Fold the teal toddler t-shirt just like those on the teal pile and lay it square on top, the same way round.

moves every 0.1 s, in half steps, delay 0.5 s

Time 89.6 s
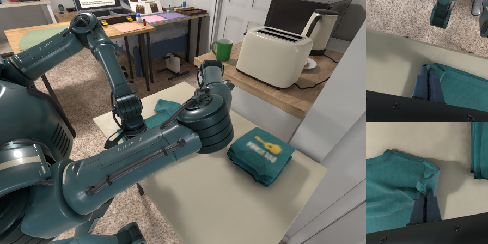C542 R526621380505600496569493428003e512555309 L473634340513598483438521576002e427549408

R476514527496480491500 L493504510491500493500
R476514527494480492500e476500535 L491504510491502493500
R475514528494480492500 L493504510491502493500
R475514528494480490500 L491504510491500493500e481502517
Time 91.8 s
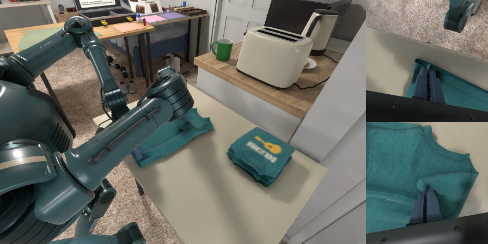C542 R507636399534594492591465478003e497561333 L467637348531586460447550568002e411556426

R493502509 L492500506
hold
hold
hold
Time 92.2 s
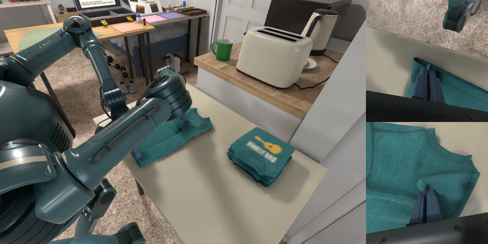C542 R506636401533594492591466478003e495562334 L466637349531586460447551568002e410556427

hold
hold
R500496500500500500519 L499498502500500500520
R498494501 L499496504
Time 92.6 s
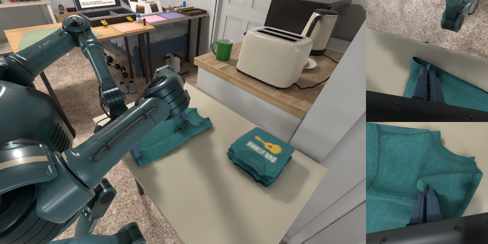C542 R505637402533594492591466478003e494562335 L465637350530587461447550569002e409556427

R498494501 L499494504
R498496501 L498494501
hold
R498498501 L498498501
R491490504 L493492509
R484480504 L488482513
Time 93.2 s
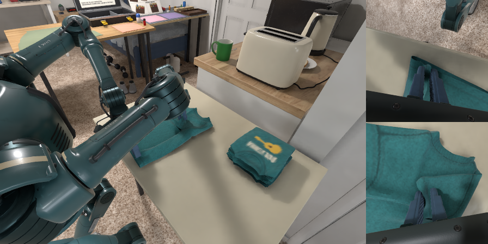C542 R505636402533594492591466478022e494562335 L465637351530587461447550569020e408555427

R480476505 L485478517
R478476506 L485478517
R478476506 L484478519
R480478505 L485480517
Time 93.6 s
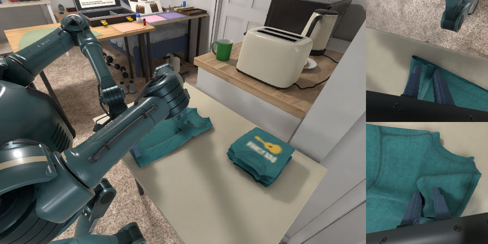C542 R504635403533594492591466478022e494561336 L464636351530587461447550569022e407555428

R487486503 L491488510
hold
R500500500 L500500500
hold
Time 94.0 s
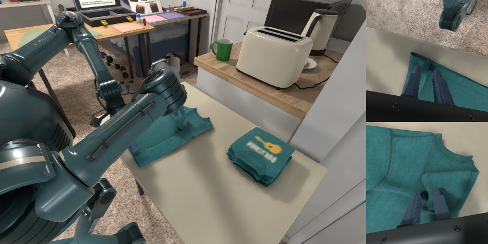C542 R500630404533594492591466478022e492559337 L461631355530587461447550569022e400553431

R501498498500498500516 L499498504500498500516
R497490487501486504500 L488492520503496503500
R495482474499472510500 L477484539508494508500e465478505
R493478465499466512500 L472478548511494511500e459474505
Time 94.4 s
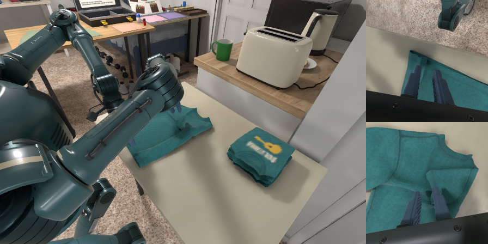C542 R498628404533594492591466478022e491558337 L460629357530587461447550569022e398552432

R491476464497466512500 L473478551511494511500e457478505
R491476464497466512500 L471478550511494511500
R492478462497466512500 L471480550511494511500
R492478462498466514500 L471478550513494512500
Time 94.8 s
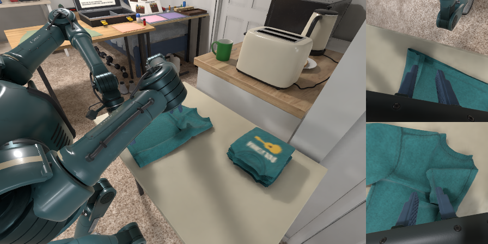C542 R497626402531595495594469488038e495555333 L457627361529589464444547569038e394550433

R491478464498466514500 L471478550513494512500
R491476464496466513500 L473478551512494510500
R491478464497466512500 L471480550511494511500e463486498
R491478464497466512500 L471480552511494511500e466484497
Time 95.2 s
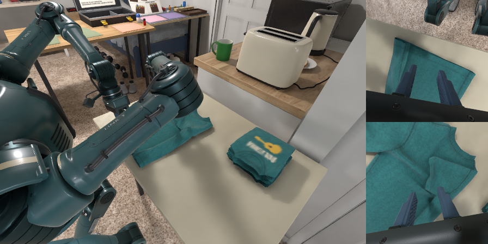C542 R495621394523597501596477513038e502551323 L451623372523593473438536570038e384546434

R489480464497466512500 L476478549511492511500
R481486470497466510500 L490486549508490508500
R474496474496466505500 L507498548506488508500
R471500477496464501500 L515502550504488507500
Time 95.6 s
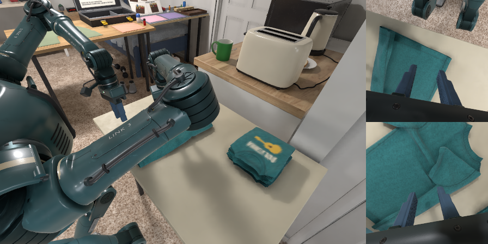C542 R493616386513599504592486537038e508549313 L445618383517597482432525569038e376544434

R470500479496464501500 L516500548505486505500
R469500479495464503500e500494492 L516500548505486505500
R469500479497462503500e500496492 L516502546505486505500
R469500479498462501500 L516502546505488505500e511496497
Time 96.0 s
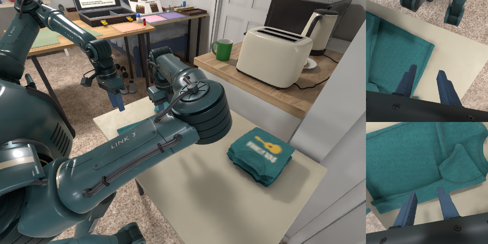C542 R490613379506600505580492560038e511549306 L443615393511599489426516566038e372543434

R469500477498464501500 L516500548505488505500e511494497
R469502477495464503500 L516498548505486505500e513496497
R470502479495464503500 L516500548505486505500e515500500
R470500479498464501500 L516500548505486505500e517500499
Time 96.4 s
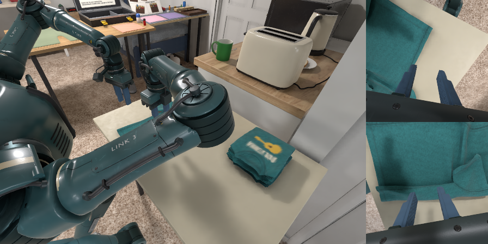C542 R483613375504600504561495579038e511549305 L447615404508599493419511558038e374544434

R469500477498464501500 L514500547503486505500
R469500477495464503500 L514500546503486505500
R467500483495464503500 L517502544505488505500
R463510500498464501500 L524510534503490503500
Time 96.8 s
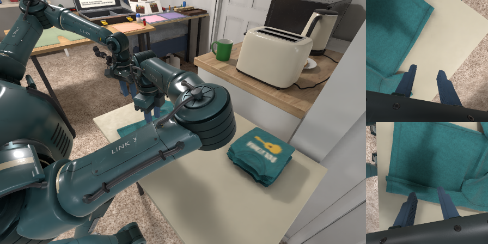C542 R477613370501600502537497593038e512549304 L451615414504600497414506550038e377543433

R459522522500466500500 L530518521502490501500
R455526533500468500500 L532522513500490500500
R455524533500468500500 L534522512500492500500
R455524533500468500500 L534520512500492500500
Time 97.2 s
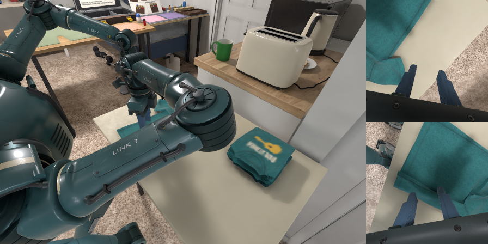C542 R470613366500600500511500599038e512550304 L454615424501600499409501542038e380544433

R457526534500468500500 L532520511502492501500
R457526534500466500500 L532522511501492498500
R458526532500466500500 L532522511501492498500e533510493
R455526533500468500500 L534520514500490500500
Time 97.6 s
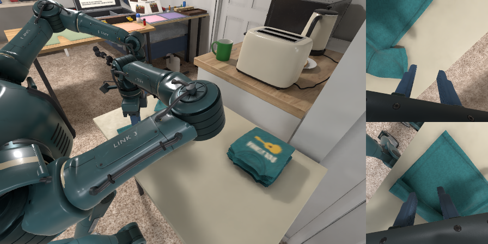C542 R461618371500600500486500599038e509553314 L461619427500600499406500535038e387546433

R455524533502468501500 L534520512500490500500
R456524531502468501500 L532522511500492500500
R460524530500470500500 L530520511501492498500
R474516520500480500500 L519512507
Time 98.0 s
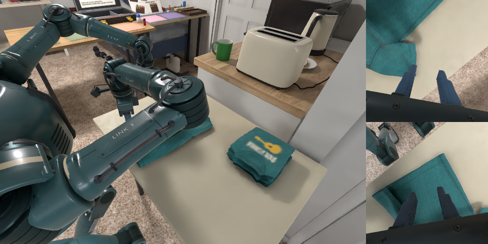C542 R452623378500600499462501592038e503557325 L468624429500600500405500530038e395549432

hold
hold
L500500500
R500502500 L500502500
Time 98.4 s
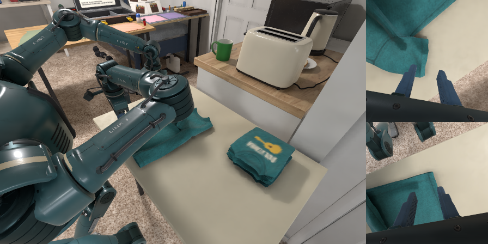C542 R443628385500600499442500581038e496561334 L475628432500600500403500523038e402553430

R500512500 L500512500500498500500
R501524498 L500524500501496502500
R499530498 L500530500501494502500
R499530498 L501530498500494500500
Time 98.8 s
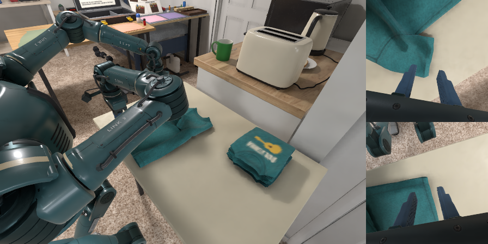C542 R441629386500600500439500579038e495562335 L475629432501600500403501523038e402553430

R499528498 L500530500500494500500
R501526498e499506502 L500528500500494500500
R501518498 L500518500
hold
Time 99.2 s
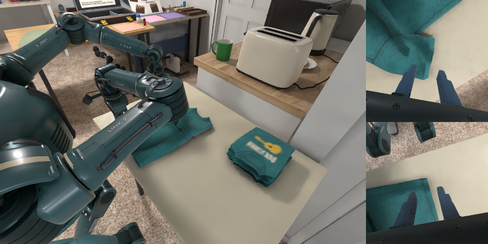C542 R441633386500600500439500579038e495564335 L475633432500600500402499520038e404555430

hold
R500500500
hold
R500502500 L500500500
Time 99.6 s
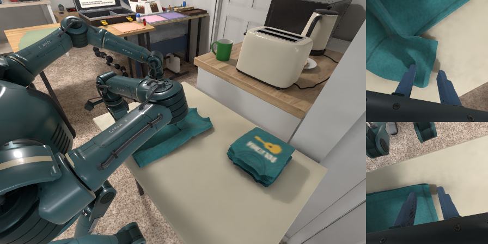C542 R441638386500600500439500579038e495566336 L476638432500600500401500516038e405558430

L500502500
R500502500
R500502500 L500504500
R500504500
R500504500 L500504500
hold
R500502500 L500504500
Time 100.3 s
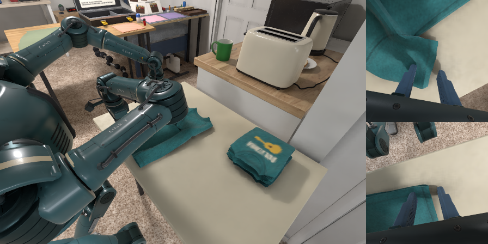C542 R441639385500600500439500579038e495566336 L475639432500600500401500516038e405558430

R500504500
L500504500
R500500500 L500500500
hold
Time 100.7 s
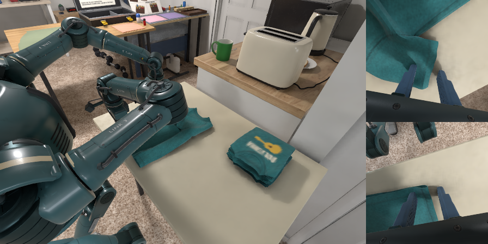C542 R441639385500600500439500579038e495566336 L475639432500600500401500516038e405558430

hold
hold
hold
hold
R500502500 L500502500
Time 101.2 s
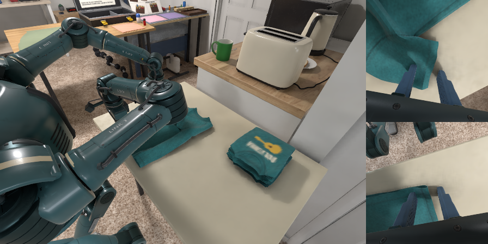C542 R441639385500600500439500579038e494566336 L475640432500600500401500516038e405558430

R500504500500500500494 L500504500500500500494
R502504499 L502504501
R503504497500500500488 L504504499500500500489
R503502497 L504504499
R503502497502500501493 L504502499499500502492
R504504495 L506502500
R504504495499500502493 L506504500500500500494
R505504495 L506504500
R503504497500500500496 L504502499500500500496
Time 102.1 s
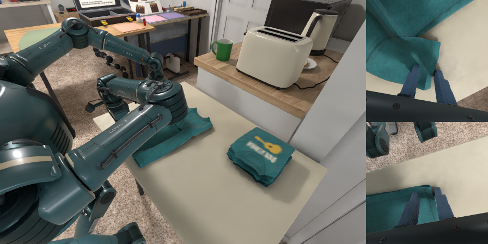C542 R441639385500600500439500579025e495566336 L476640432500600500401500516026e405558430

R505504495 L507502498
R505504495500500500495 L507504498499500502495
R505504495 L506504500
R504504495 L504504499
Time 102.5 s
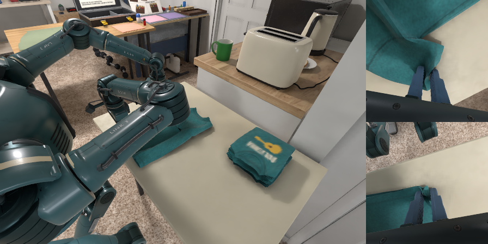C542 R442639384499600500439500579012e496566335 L477640432500600500401500516012e406559430

L504504499
hold
hold
hold
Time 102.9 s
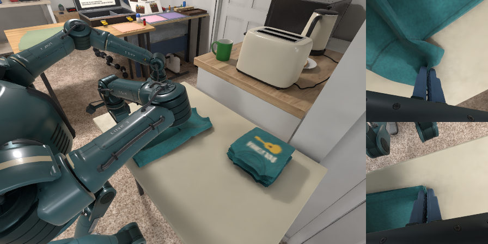C542 R443639383500600500439500579003e497566334 L479640431500600500401500516003e408559429

hold
hold
hold
hold
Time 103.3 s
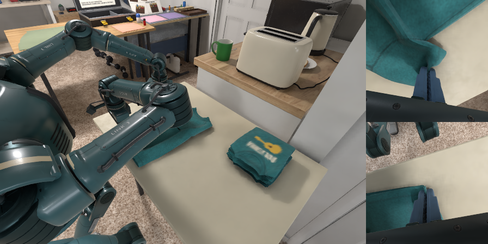C542 R443639383499600500439499579003e497566333 L479640431500600500401500516003e408560429

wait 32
R503500497502500501500 L505490495500508500500
R503496497503500503500 L509476490501516498500
R503492497505500504500 L512466487501520498500
R503490497505500504500 L511464489500520500500
R503490497503500503500 L511466489500518500500
R503490497503500503500 L511468489500518500500
R503490497505500504500 L512468487500520500500
R503490497505500504500 L512468487500520500500
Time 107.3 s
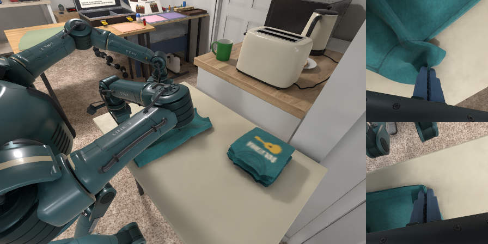C542 R444638382498600502439497579003e499566332 L481636429500600500403500525003e408558428

R504492493505500505500 L516476481501524502500
R507494491507500506500 L519484476503526505500
R509496490509500507500 L524490473505528505500
R509496490509500507500 L525490472503528503500
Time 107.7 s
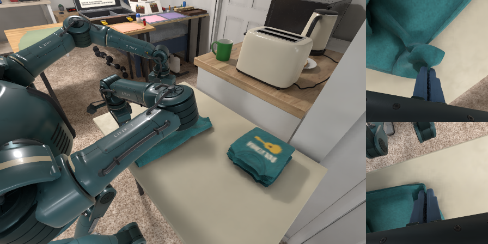C542 R444636381496600506439493579003e501565329 L483628427500600500408500539003e409555427

R507494490509500507500 L524488473503528503500
R507494490509500507500 L522488473503528505500
R507494490509500507500 L525488472505528505500
R509496490509500507500 L524490473505528505500
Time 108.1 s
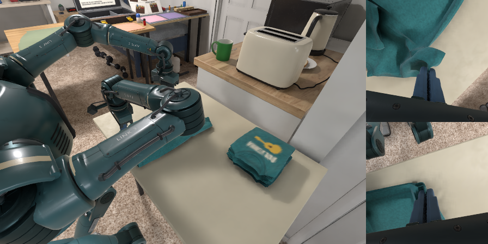C542 R446635380492599511440487579003e505565325 L487624422498600502416497555003e414554423

R509498490509500507500 L522498473505528504500
R509502490509500507500 L522508473505528504500e526500472
R507504490509500507500 L522512473505530504500
R507504490509500507500 L522510473505528504500
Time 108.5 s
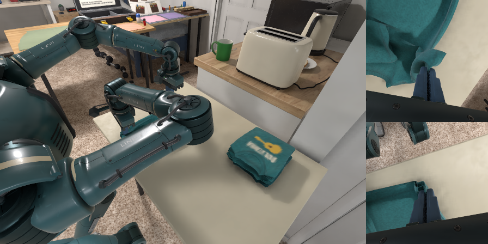C542 R447633377487598517441479578003e509565319 L492622416495600505430493571003e420555418

R509502490509500507500 L522512473505528504500
R509502490509500507500 L524512473508528502500
R509504490509500507500 L522512473508530502500
R507504490507500506500 L522514475507528504500
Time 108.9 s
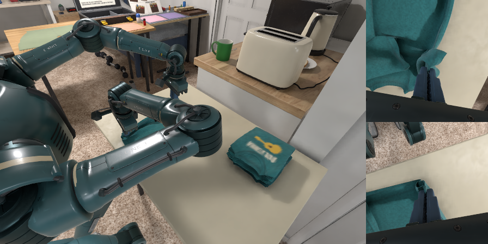C542 R449634375483596523442471576003e513567313 L497623410494599510446488584003e426555412

R507506490507500506500 L519520476506528502500
R507508491508500508500 L519526478506528502500
R507510491508500508500 L516528481506528502500
R507508491509500507500 L516528481506528500500
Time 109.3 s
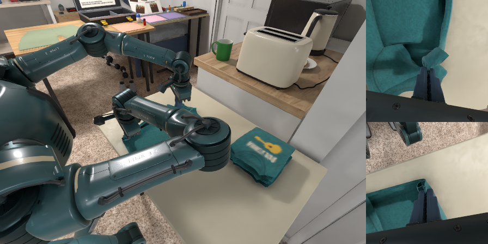C542 R451634373478593529443463574003e516570306 L501625405495598517466483592003e431557407

R506508493509500507500 L516528481506528500500
R506508493509500507500 L516526481506528502500
R504506495 L510516488504518501500
R501502498502500501500
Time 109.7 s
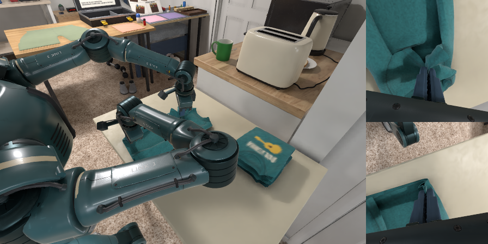C542 R452636371473590534446457572003e519573300 L505630400497598522485478596003e434560402

L500500500
hold
hold
hold
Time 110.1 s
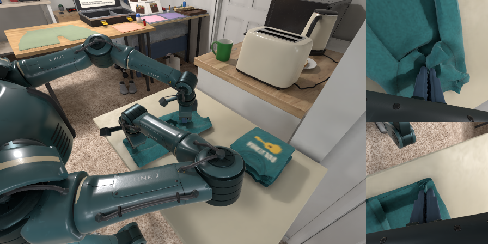C542 R453637370470587539448451569003e520576294 L508635396501597526503474597003e436563400

R498500501503500503500 L503500503
R496500505507498506500 L508500508
R496500507509498507500 L510500509
R496498507509500507500 L510500509
R494498507509500507500 L509500507499498502500
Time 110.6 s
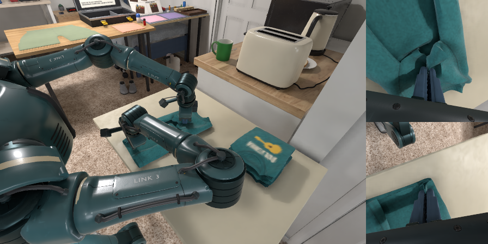C542 R453637370470587539447451569003e520576294 L508635396501597526503474597003e436563400

R492498506509500507500 L509500507
R494498507509500507500 L508500508
R495498505507500506500 L507498510
hold
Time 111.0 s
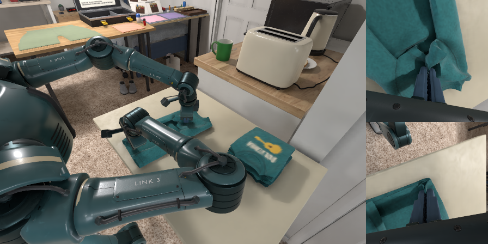C542 R452637371466583544449445566003e521578292 L510635398501597526503474597003e437564399

R498500501502500501500 L504500501
hold
R500500500
hold
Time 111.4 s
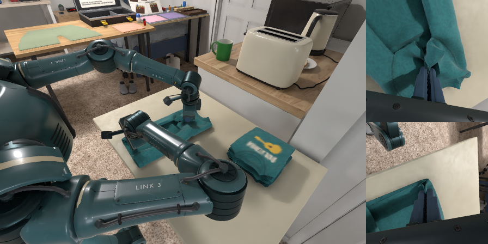C542 R451636372462579548452439563003e521580290 L511635400500597525502475597003e438566397

hold
R500498500493500494521
R501496498485500487500e494466536
R501494498481500484500
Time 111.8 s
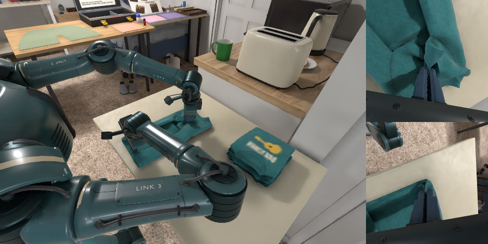C542 R451636373462579549452438562003e521581290 L512635400500597526502474597003e439566396

R502496499481500486500
R502498499483500487500
R502500499485500487500
R502500499485500487500
R503500497484500489500
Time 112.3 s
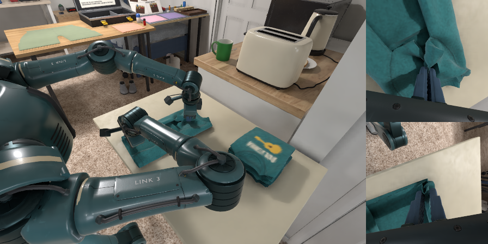C542 R451636372468585542448448567021e520576296 L512635400500597526502474597003e439566396

R507500491488500490500
R513500485491500493500
R514502481493500494500
R516502481493500494500
